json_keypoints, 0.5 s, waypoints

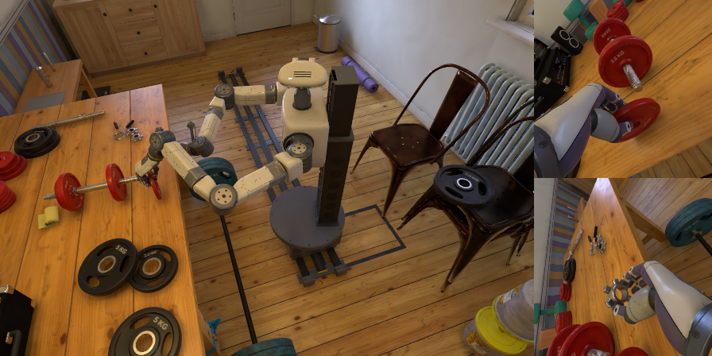R 678 75 866, 97 23 -11, 13 -81 -57, 39, tips 16 26 124, 21 76 125, 4 83 125, -12 76 122, -28 78 109. L 683 249 876, 0 0 -100, -96 -28 0, 10, tips 16 -33 124, 23 -60 125, 3 -57 125, -12 -55 122, -28 -56 110. Base. Camera 131 1095 1806, 6 -67 -74, -100 -2 -6
{"right": {"points": [562.3, 47.0, 879.1, 674.6, 98.6, 883.1, 682.3, 50.5, 849.4], "thumb": [15.5, 25.7, 124.2], "index": [21.0, 76.4, 125.0], "middle": [4.2, 83.5, 124.5], "ring": [-12.1, 76.0, 122.0], "little": [-27.9, 77.9, 109.5]}, "left": {"points": [683.1, 248.7, 996.4, 668.6, 244.5, 876.3, 697.8, 252.9, 876.4], "thumb": [16.4, -33.4, 124.0], "index": [22.9, -60.0, 125.4], "middle": [3.2, -57.5, 124.8], "ring": [-12.1, -55.1, 121.6], "little": [-27.6, -55.7, 109.6]}, "base": [0.0, 0.0, 0.000]}

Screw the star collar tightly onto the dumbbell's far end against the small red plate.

{"right": {"points": [561.7, 46.7, 879.9, 674.9, 92.3, 879.8, 680.7, 56.3, 854.6], "thumb": [18.4, 56.8, 113.1], "index": [19.2, 63.9, 122.2], "middle": [6.4, 63.2, 119.5], "ring": [-12.1, 75.9, 122.0], "little": [-27.9, 77.7, 109.5]}, "left": {"points": [682.9, 248.3, 1029.8, 673.2, 247.1, 909.8, 693.0, 250.4, 909.9], "thumb": [18.2, -65.4, 109.0], "index": [20.2, -41.7, 118.0], "middle": [4.2, -48.7, 120.8], "ring": [-11.6, -51.2, 119.7]}}
